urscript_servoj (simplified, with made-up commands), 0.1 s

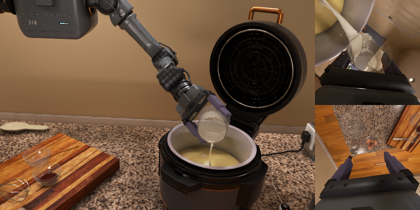R joints 137 -11 128 80 74 49 -150, 541 -374 516, 0 0 -100, 0 100 0, 94. L joints 2 45 6 95 4 -46 -19, 595 636 309, 75 56 -34, 1 51 86, 87. Torso joints 641. Camera 1234 510 669, -90 -4 -43, -5 100 3
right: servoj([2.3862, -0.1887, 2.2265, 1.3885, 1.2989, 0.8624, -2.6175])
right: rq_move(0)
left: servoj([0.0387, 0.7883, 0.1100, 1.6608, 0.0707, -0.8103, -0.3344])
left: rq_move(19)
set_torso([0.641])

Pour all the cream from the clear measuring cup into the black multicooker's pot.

left: servoj([-0.0090, 0.7618, 0.1096, 1.6755, 0.2227, -0.7120, -0.3195])
left: rq_move(31)
